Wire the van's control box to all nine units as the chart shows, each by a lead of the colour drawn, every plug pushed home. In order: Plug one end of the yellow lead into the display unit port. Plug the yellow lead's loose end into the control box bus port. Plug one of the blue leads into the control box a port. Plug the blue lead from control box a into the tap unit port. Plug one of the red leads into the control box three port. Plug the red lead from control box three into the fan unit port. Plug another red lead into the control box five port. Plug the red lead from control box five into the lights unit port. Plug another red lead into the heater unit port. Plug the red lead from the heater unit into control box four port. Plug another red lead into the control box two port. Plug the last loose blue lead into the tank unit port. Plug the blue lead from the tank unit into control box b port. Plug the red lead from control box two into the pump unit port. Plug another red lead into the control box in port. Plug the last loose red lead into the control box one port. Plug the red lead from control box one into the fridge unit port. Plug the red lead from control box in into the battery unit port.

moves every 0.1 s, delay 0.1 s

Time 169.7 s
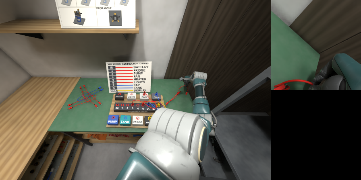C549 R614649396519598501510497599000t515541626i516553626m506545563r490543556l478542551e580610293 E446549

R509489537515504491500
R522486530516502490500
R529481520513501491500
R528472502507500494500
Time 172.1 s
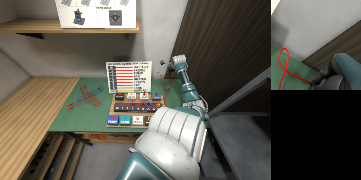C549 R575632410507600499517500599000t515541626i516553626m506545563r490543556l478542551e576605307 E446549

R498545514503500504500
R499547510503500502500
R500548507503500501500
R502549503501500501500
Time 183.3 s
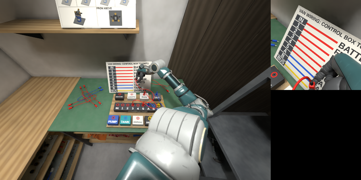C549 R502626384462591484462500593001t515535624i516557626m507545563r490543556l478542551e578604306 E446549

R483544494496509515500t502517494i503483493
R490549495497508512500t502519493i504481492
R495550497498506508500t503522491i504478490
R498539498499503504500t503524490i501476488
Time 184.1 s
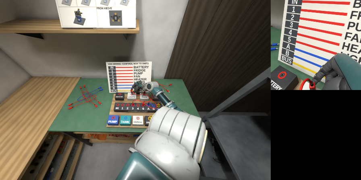C549 R493656382438578486477500597000t513536624i517556625m507545563r490543556l478542551e567621292 E446549

hold
Rt502513496
hold
hold
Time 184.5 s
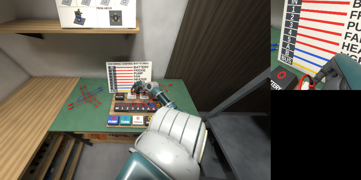C549 R493656382439578486477500597001t516535624i516557626m507545563r490544555l478542551e567621292 E446549

hold
hold
R502502496503500502500
R504504494506500503500
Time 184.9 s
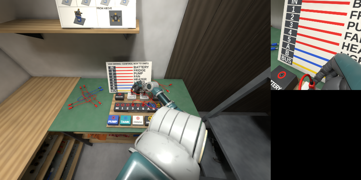C549 R493656382438578486477499597001t516535624i516557626m507545563r490544555l478542551e567621292 E446549

R503504495
R501502498501500501500
R500503499
R500504500
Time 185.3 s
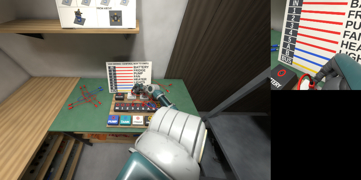C549 R494657381436576490477494597001t516535624i516557626m507545563r490544555l478542551e567622288 E446549

hold
Rt500512496i502487495
hold
R500500498
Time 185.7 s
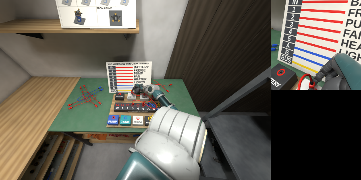C549 R494658381436576490477494597001t516535624i516557626m507545563r490544555l478542551e567623288 E446549

hold
hold
hold
R498500499501500497500
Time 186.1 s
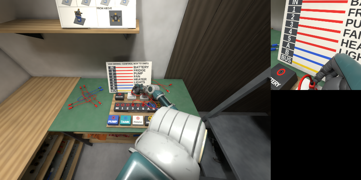C549 R494658381436576490477494597001t516535624i516557626m507545563r490544555l478542551e567623288 E446549

R497501498501500494500
R498502498
R499503499500500498500t500511496
R500504499t501513495i503485494
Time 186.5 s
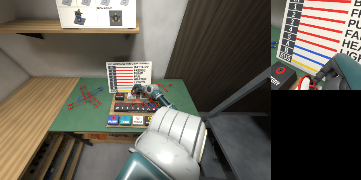C549 R493659381440580491477494597001t516535624i516557626m507545563r490544555l478542551e567623289 E446549

R500505499t501516494i503483493
R500505498t501519493i503481492
R499505498t501521492i504480491
R499506498t501524491i504477490
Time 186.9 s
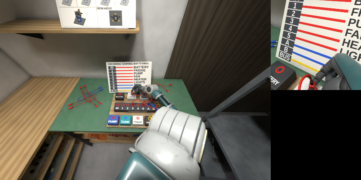C549 R493660381441580491477494597001t516535624i516556625m507545563r490544555l478542551e567623289 E446549

R499507498t501525490i505476489
R500508498
R500508498
R499508498t501523490
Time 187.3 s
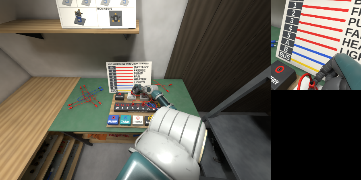C549 R493661382440580491477494597000t517536624i516556625m507545563r490544555l478542551e566623290 E446549

hold
hold
hold
R500502498t500512496i502487495
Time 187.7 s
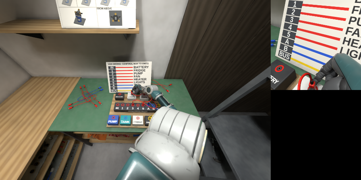C549 R493661381440580491477494597000t517536624i516556625m507545563r490544555l478542551e566623289 E446549

R500500498t500500501i500499500
Rt500499500i500501500
R500499498t500499500i500501500
R504492499t500498499i500502499
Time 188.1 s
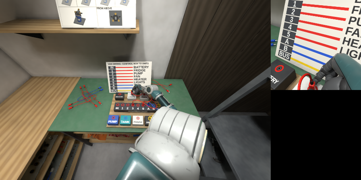C549 R494661381441580490477495597003t517534624i516559626m507545563r490544555l478542551e567623289 E446549

R510481500t500497499i500502499
R513465501t499493500i499508499m500498503r500498504l500499503
R514453502501499498500t499495501i499507500m500499503r500499503
R512447502501498494500t499496501m500499507r500498507l501498506
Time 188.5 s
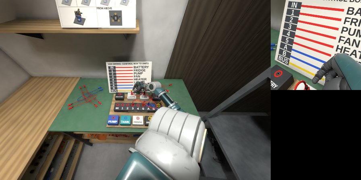C549 R498650382441580491477494597010t516530624i515564625m507544564r490542557l478541552e570620289 E446549

R511446503501497491500r500499504l500499504
R514449506502496488500l500500503
R521454509503495486500m499500502r500500502l500500502
R531465514503495485500m499500502r500500502
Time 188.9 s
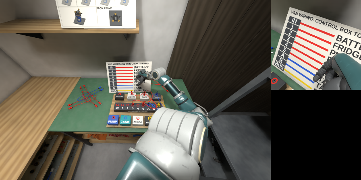C549 R505628384454588491471496596014t515527624i515567625m507544570r490541562l478540557e578610297 E446549

R539477517504496485500r500500502l501500502
R544489519504496485500i500499500m500500502r500500502
R546496520504496485500m500500502l501500501
R546499520505496486500m500500502r500499501
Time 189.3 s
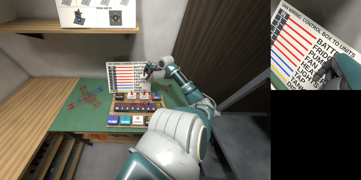C549 R523620392476597493465498593014t515527624i515567625m506543572r490541565l479540559e583599304 E446549

R546501519505496486500m500500502r500499501
R546502519505496485500
R546502520506496485500e506486505
R546503520506497486500e505487504
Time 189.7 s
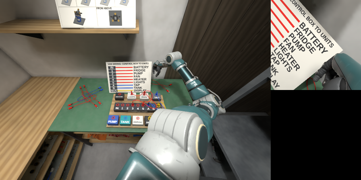C549 R545621402497600500458499591013t515527624i515567625m506543574r490540566l479539559e586593306 E446549

R546504519506497486500e503490504
R546504519506496486500e502492504
R546505519507497486500e502492504
R545507519507498486500
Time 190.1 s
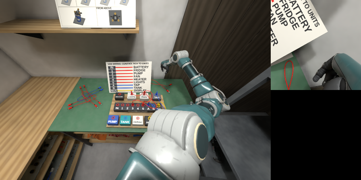C549 R563622410515599507454500589013t515527624i515567625m506543574r490540566l479539559e588589307 E446549

R544511518508498486500
R540520517508499486500
R535531514508500486500
R526541511508500486500
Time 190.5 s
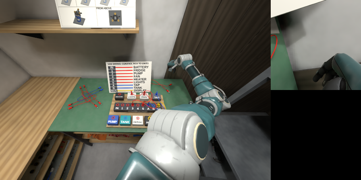C549 R586630420537591519452501587013t515527624i515567625m506543574r490540566l479539559e588587308 E446549

R519548507508500487500
R512552504508500487500
R506554501507500488500
R501554500506500492500
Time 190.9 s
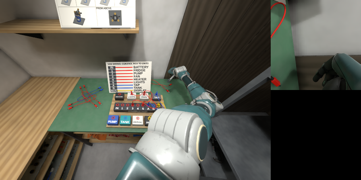C549 R595650423554579529452501588013t515527624i515567625m506543574r490540566l479539559e584593308 E446549

R500552499504500495500
R498540499
R497524499501500499500
R498510498
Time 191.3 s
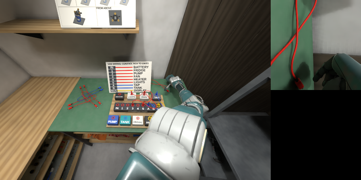C549 R596670424559574532452501588013t515527624i515567625m506543574r490540566l479539559e575603310 E446549

R498503497
hold
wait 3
R498498498
R497498498
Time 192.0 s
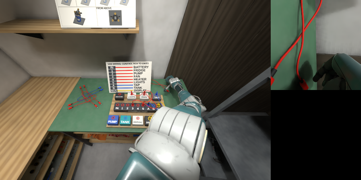C549 R596672424560574532452501588013t515527624i515567625m506543574r490540566l479539559e573604311 E446549

hold
hold
hold
R498505496506497503500
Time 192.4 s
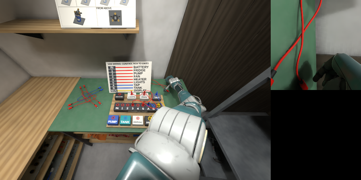C549 R595671424559574532452501588013t515527624i515567625m506543574r490540566l479539559e573604311 E446549

R497510494510495505500
R499511494507497503500
R498508497503499501500
R498505498
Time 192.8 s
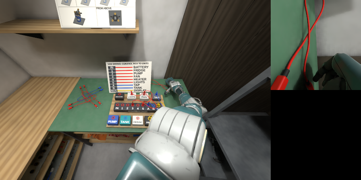C549 R595675423555573542448490585013t515527624i515567625m506543574r490540566l479539559e574605309 E446549

R498501498
hold
R498500498
Rt501503500i500498500
Rt501505500i500496500
R498499498i500496500
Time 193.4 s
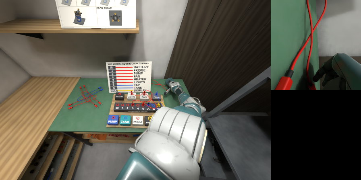C549 R595676423555573542448490585013t514527624i515566625m506543574r490540566l479539559e573605310 E446549

Rt502505500i500496500
Rt502505500i501495500
hold
Rt501505500i500495500
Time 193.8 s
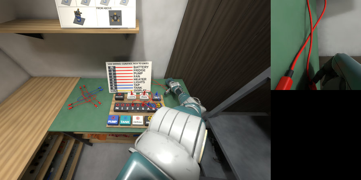C549 R595676423554573542448490585005t514533624i515561625m506543574r490540566l479539559e573605310 E446549

Rt502505498i501494498
R498498498t503515494i503484494m500500497r500501498l500500498
R498493498500500501500t503523490i504477489r500500497
R498486498t502515495i502487495m500500497l500500497
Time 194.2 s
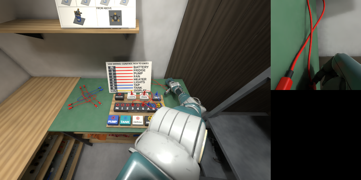C549 R595676423554573542448490585000t514535624i517558625m506543574r490540566l479539559e573605310 E446549

R498480497t502510497i499490496m500500497r500500497
R498477497m500500497r500500497l501501498
R498484498t505510497m500500497r500500497l501501498
Rm500500497r500500497l500501498
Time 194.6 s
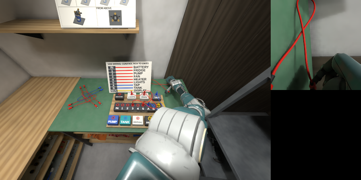C549 R595669423554573542448490585000t513536623i516558625m506543569r490540562l479540556e577604306 E446549

R499499499
Ri502490497m500500497r500501497l500500498
R499496498
R500484495498501501500t502510497m500500497l500501498
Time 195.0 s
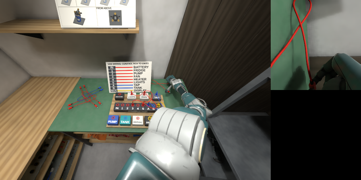C549 R595668423554573542448490585000t515536624i516558625m506544566r490540559l479541554e578604306 E446549

R501470492496503502500
R504459484495505504500t501510497m500501498r499501499
R508456475495508506500
R511457468495512507500t501512496i501488495m500501499r499501499l500500499
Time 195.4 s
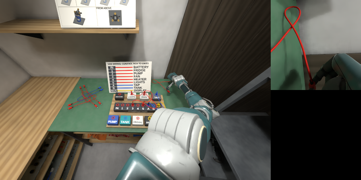C549 R596657419553577536452492587000t515536624i517558625m506544563r490541557l478542552e584600301 E446549

R513459464496514508500t502514495i502485494r500501499
R513463461498515509500t503517494i503483493
R513467460499516510500t503520492i503481491
R512470459500515512500t504522491i504478490r500501500
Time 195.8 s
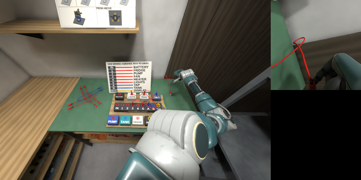C549 R601639404549585522471492595000t515536624i516558625m507545562r490542556l478542551e590599288 E446549

R511472459501514513500t504525489i505476488
R510475460501513514500i505476489
R508477461502512515500
R506479460503511516500
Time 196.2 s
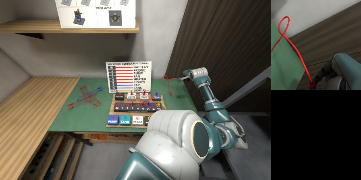C549 R606627387535592515493487599000t514537623i516557625m507545562r490543556l478542551e592600275 E446549

R505480460503510516500
R504481460503508517500
R503482459504506518500
R501482456505505518500
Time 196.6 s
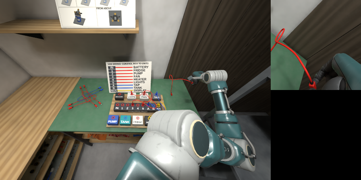C549 R608618369515598516511483598000t514537623i516558625m507545562r490543556l478542551e591603261 E446549

R499481453505503518500e488508469
R496481451504501518500e480518478
R493482450504499518500e474526489
R488485450504495516500e477519486
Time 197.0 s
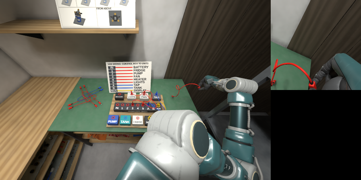C549 R607609350490597523521480596000t514537623i516558625m507545562r490543556l478542551e585608248 E446549

R483487450503492513500e484508478
R476490453501490511500e486503476
R467495459500488510500
R459504471499485509500
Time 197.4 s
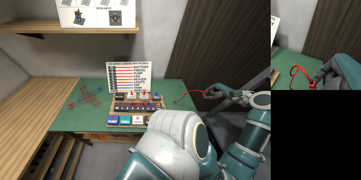C549 R600603329469592525516479597000t514537623i516558625m507545562r490543556l478542551e576613239 E446549

R453513482497484508500
R452521492495483506500e486511500
R454526499494482505500e487515510
R458529503493482505500e491513514
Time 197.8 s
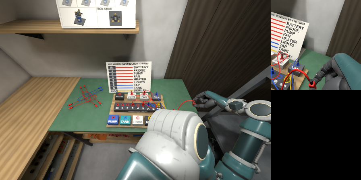C549 R581608319455589513496484599000t514537623i516558625m507545562r490543556l478542551e569617234 E446549

R462531505491483504500
R466535507490484504500
R469539507491484504500e507498506
R473544507491485505500e508497505
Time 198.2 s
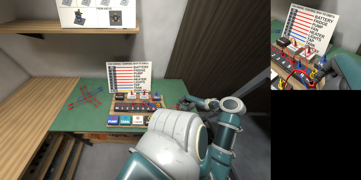C549 R564622320449585489471495596000t514537623i516558625m507545562r490543556l478542551e566621239 E446549

R478548506492488506500e509496505
R483552505496491507500e501501506
R489552503499494507500e491508507
R493542501502498506500
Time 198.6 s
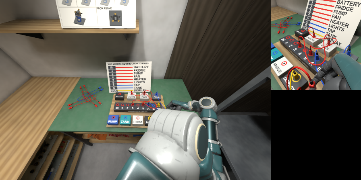C549 R555639322446579470454502589000t514537623i516558625m507545562r490543556l478542551e568620241 E446549

R497528500503500504500t504523490i505475488
R499514500502501502500
R499504500t503516494i504482492
Rt502508497i502490496r500500499
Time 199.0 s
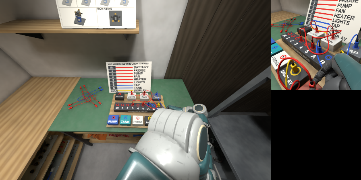C549 R553656322440575470452496587000t514537623i516558625m507545562r490543556l478542551e564624242 E446549

R499499500501500499500
Rt503509497
hold
hold
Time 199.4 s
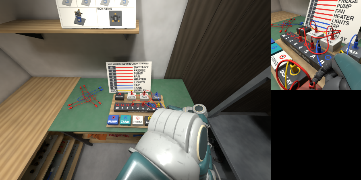C549 R553656322441575471452496588000t514536623i517558625m507545562r490543555l478542551e564624242 E446549

hold
R499500500
R499500501
R499500501
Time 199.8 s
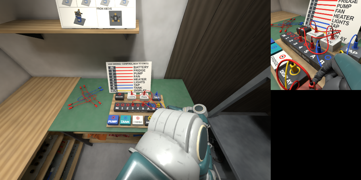C549 R553656322441575471452496588001t514535623i517557624m507545562r490543555l478542551e564624242 E446549

hold
hold
R498501501496500498500
R498502502494500497500
